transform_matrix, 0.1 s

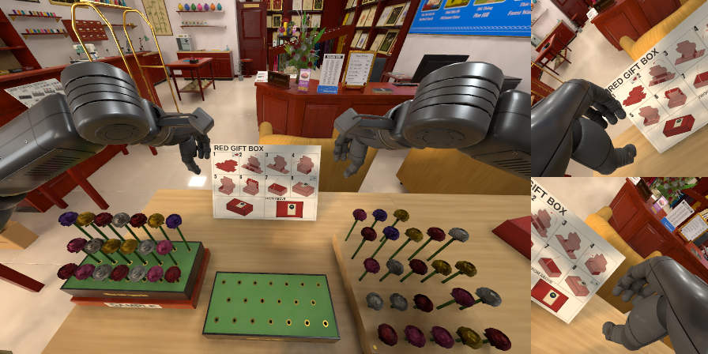R 440 -171 1157, 18 2 -98, 98 8 18, 36, tips 15 21 125, 21 72 126, 4 72 125, -13 73 122, -27 75 109. L 442 169 1156, 18 -1 -98, -98 8 -18, 36, tips 15 -22 124, 21 -72 125, 4 -73 125, -12 -73 122, -27 -75 109. Base. Head 2 38. Camera 95 2 1400, 77 2 -64, 3 -100 0
right matrix: -0.086 0.981 0.176 0.440 0.996 0.084 0.016 -0.171 0.001 0.177 -0.984 1.157; gripper: 0.036; thumb: 0.015 0.021 0.125; index: 0.021 0.072 0.126; middle: 0.004 0.072 0.125; ring: -0.013 0.073 0.122; little: -0.027 0.075 0.109
left matrix: -0.085 -0.980 0.177 0.442 -0.996 0.084 -0.012 0.169 -0.003 -0.178 -0.984 1.156; gripper: 0.036; thumb: 0.015 -0.022 0.124; index: 0.021 -0.072 0.125; middle: 0.004 -0.073 0.125; ring: -0.012 -0.073 0.122; little: -0.027 -0.075 0.109
base: 0.000 0.000 0.000
head: 0.030 0.658

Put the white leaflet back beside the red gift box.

right matrix: -0.103 0.985 0.142 0.482 0.995 0.102 0.018 -0.160 0.003 0.143 -0.990 1.154; middle: 0.004 0.073 0.125
left matrix: -0.094 -0.985 0.143 0.482 -0.996 0.093 -0.014 0.164 0.001 -0.144 -0.990 1.153; thumb: 0.015 -0.021 0.124
